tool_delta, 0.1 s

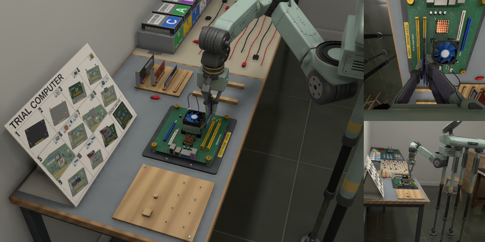R 88 833 1019, 1 100 0, -94 1 34, 3. Base. Camera 936, 0 65 76, 100 1 0

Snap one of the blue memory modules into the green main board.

R528500510500501500497 B500500500
